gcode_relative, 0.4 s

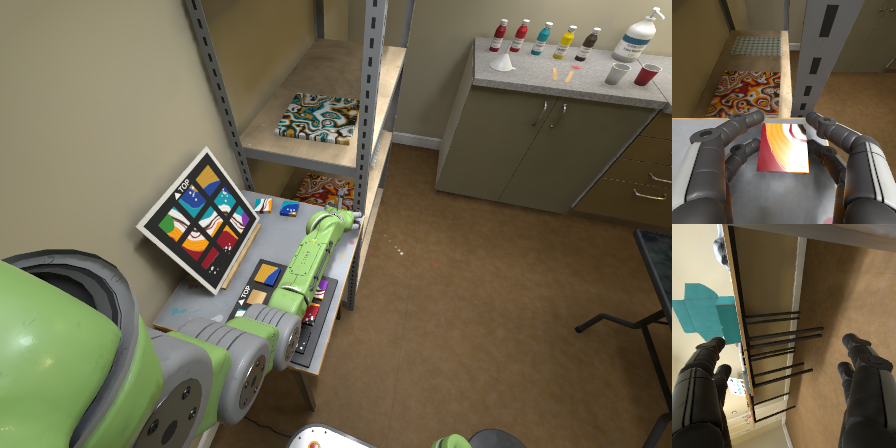R -14 -262 740, -90 -26 -36, 35 10 -93, 126, tips 18 -74 147, 18 74 147, -18 74 147, -18 -74 147. L 736 230 878, 78 4 -63, 5 -100 0, 45, tips 18 31 146, 18 -30 146, -18 -35 147, -18 35 147. Base. Head 20 51. Camera 104 27 1652, 59 22 -78, 35 -94 0

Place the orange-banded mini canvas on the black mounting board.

T2 G91 G1 X-4.3 Y0.9 Z18.8 A-0.2 B1.1 C-2.5 S52.2
